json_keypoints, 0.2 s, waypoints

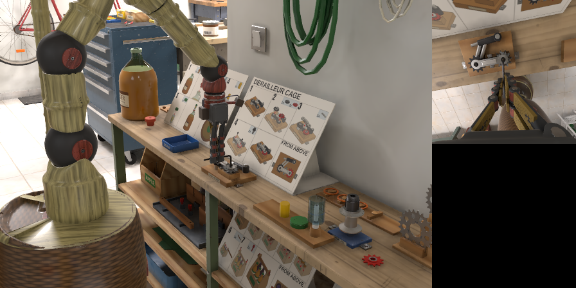R 442 226 94, 1 -1 -100, 22 -98 1, 3. Base. Camera 155 -1301 708, 17 92 -35, 98 -19 -1
{"arm": {"points": [440.9, 227.7, 214.2, 439.4, 237.5, 94.1, 444.5, 214.8, 94.4]}, "base": [0.0, 0.0, 0.000]}

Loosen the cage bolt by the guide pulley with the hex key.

{"arm": {"points": [440.7, 232.3, 217.5, 440.0, 240.4, 97.3, 442.8, 220.6, 97.6]}, "base": [0.0, -0.1, 0.000]}
